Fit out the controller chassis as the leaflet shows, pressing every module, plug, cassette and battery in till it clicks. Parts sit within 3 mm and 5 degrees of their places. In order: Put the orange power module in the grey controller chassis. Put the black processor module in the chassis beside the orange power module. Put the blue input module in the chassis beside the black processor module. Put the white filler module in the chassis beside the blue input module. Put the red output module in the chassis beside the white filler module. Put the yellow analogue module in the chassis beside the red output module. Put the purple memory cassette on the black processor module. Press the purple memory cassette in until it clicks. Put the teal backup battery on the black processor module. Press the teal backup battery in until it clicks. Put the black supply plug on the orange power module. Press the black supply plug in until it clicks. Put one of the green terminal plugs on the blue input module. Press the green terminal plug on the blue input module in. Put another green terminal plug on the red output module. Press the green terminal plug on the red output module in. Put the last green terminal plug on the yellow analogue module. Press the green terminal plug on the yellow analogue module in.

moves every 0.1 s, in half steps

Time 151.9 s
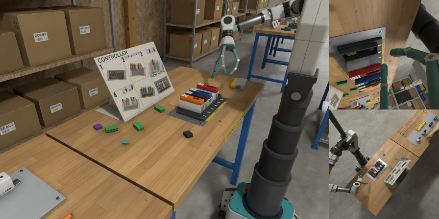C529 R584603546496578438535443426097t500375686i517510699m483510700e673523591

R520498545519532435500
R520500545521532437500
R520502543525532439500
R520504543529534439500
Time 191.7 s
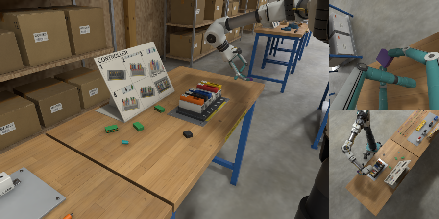C529 R611603532569572495428570504049t500553654i515506697m479509698e629514487

B511467468
B508477477
B505487488
hold
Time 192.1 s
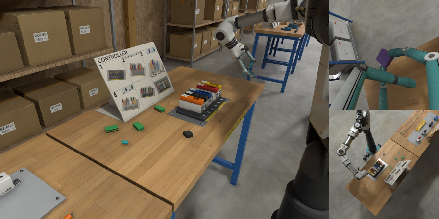C529 R623603542569572490429570509049t500553654i515506697m479509698e638514496

hold
hold
hold
hold
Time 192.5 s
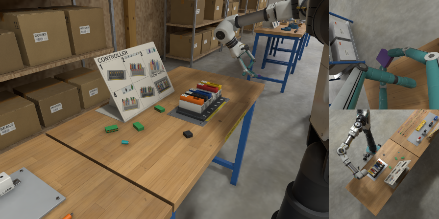C529 R623602540569572491429570510049t500553654i515506697m479509698e638514495

hold
hold
hold
hold
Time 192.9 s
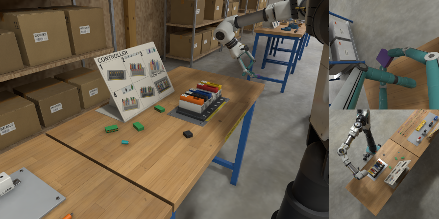C529 R623603542569572490429570509049t500553654i515506697m479509698e637514496

hold
R487490487
R469484474500500502500
R446484459494494508500
R430490450485486517500
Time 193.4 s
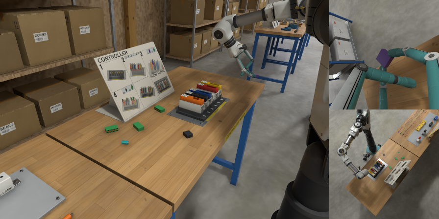C529 R618601539568573490428569508049t500553654i515506697m479509698e637514496

R423500446475478527500
R423508444468472536500
R425512442466468542500
R427512442466466546500
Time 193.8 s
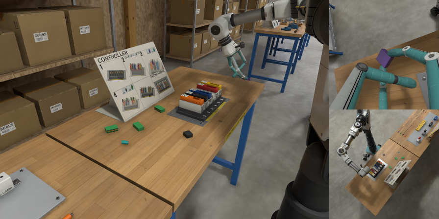C529 R604603529555582487417554486049t500553654i515506697m479509698e638514496

R427510442467466550500
R427508442467466550500e526508491
R427504442469466552500e526510491
R427500442471466553500e526510491
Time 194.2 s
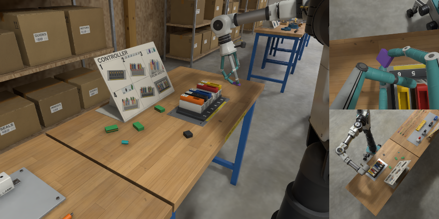C529 R590606519533592479411523460049t500553654i515506697m479509698e642515494

R427494442473468555500e527508487
R425490440475470557500e529510485
R425484440479472557500e531514484
R423478442481472559500e533516482
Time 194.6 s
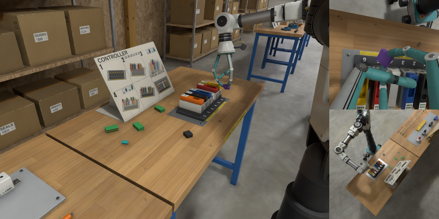C529 R575605509507595469419488442049t500553654i515506697m479509698e648516491

R423474444483474559500e529520483
R423472446485476561500
R422472450489480562500
R424478454491484560500
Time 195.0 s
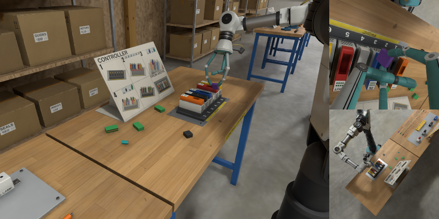C529 R559601499480589460439456434049t500553654i515506697m479509698e653519488

R432496460493488550500
R442516467496494536500e502526496
R461528478499498520500
R479530487
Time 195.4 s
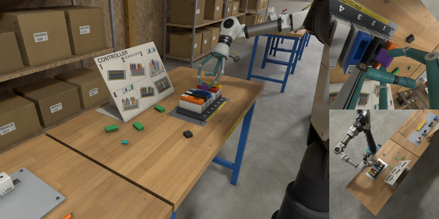C529 R547602493462581456455442432049t500553654i515506697m479509698e654523487

R492520492
hold
hold
hold
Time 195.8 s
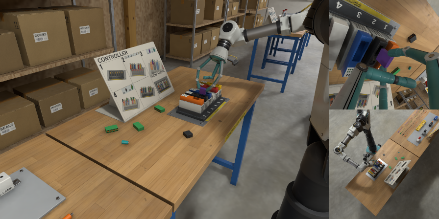C529 R546605492461581456455441433049t500553654i515506697m479509698e654523488

hold
R500500498
R500502498
R500502498
hold
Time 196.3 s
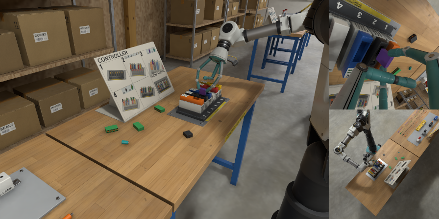C529 R546605493461581456455441433049t500553654i515506697m479509698e654523488

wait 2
R500500496500498500500
R498502496
R498506496500498500500
R498506496
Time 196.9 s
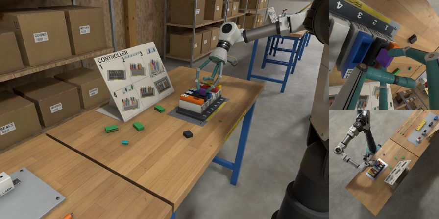C529 R546606492461581456456441432049t500553654i515506697m479509698e653523488

R500504494
R502502492498500500500
R502504496490500501500
R504508502480500505500
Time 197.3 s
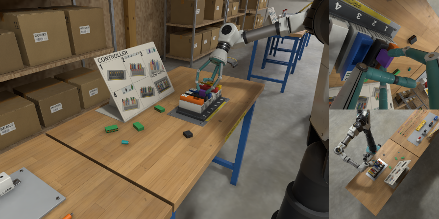C529 R546607492461580454456440433049t500553654i515506697m479509698e652523488

R504510508472500507500
R503512510470500506500e463494520
R502512506478500505500e461490522
R500514502e473488515
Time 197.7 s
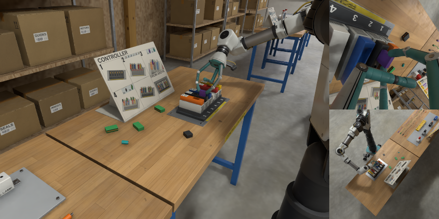C529 R546609493459570442458428444050t500553654i515507697m479510698e648523491

R500510498e484492509
R502510496e484490509
hold
hold
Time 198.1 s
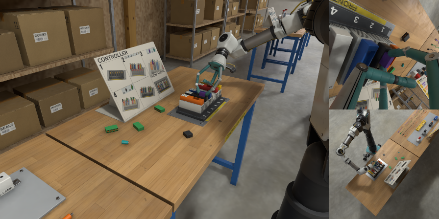C529 R546611493458569441459427445050t500553654i515507697m479510698e646521492

R500498498502500500500
hold
hold
R498478498
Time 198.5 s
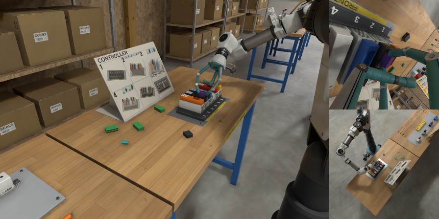C529 R546611493458569441459428445050t500553654i515507697m479510698e646521492

R494454500
R482426505504500498500
R469412512510500493500
R453416518527500481500e473486515
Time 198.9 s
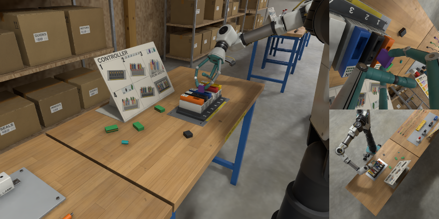C529 R544601494459571443458430443049t500553654i516507697m479509698e647520492

R441432519542498470500e449488523
R437456517554500463500
R439476517560500461500
R443496515562500459500
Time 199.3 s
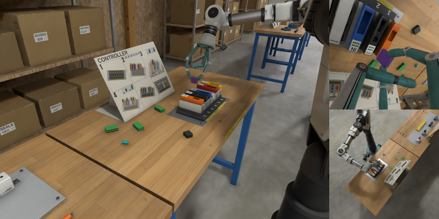C529 R535594499475590465447457427049t500553654i516507697m479509698e637517496

R445508513562500459500
R445518513562502459500
R445526511562502459500
R447536511562500459500
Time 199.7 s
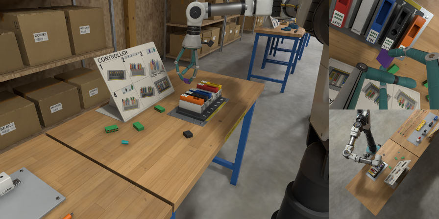C529 R527598505498600501441499419049t500553654i516507697m479509698e617515501

R447546509562500459500
R449558509562500459500e322502489
R449570509562500459500
R451582512558500461500
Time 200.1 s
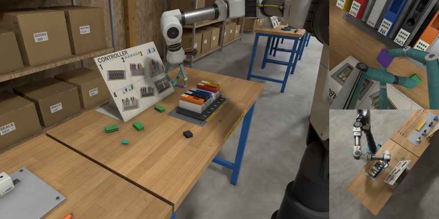C529 R519607509523591536446542427049t500553654i516507697m479509698e587515500

R455594512552500465500
R465594510539500474500
R476588507525498485500
R488568505512498495500
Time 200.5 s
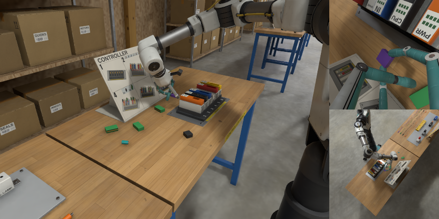C529 R513622513538573556456568441049t500553654i516507697m479509698e561523491

R496548502
R500528500
R500518498
R502512498
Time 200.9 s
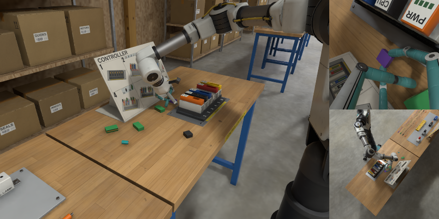C529 R512629514538572558457569442049t500553654i516507697m479509698e558527488

R502508496
R500506498
hold
hold
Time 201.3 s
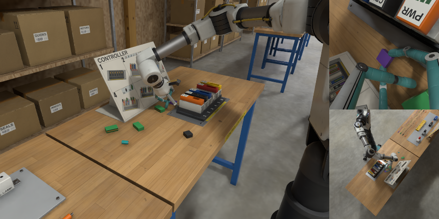C529 R512631514538572558457569442049t500553654i516507697m479509698e558528488

R502498496
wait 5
R502496498
hold
hold
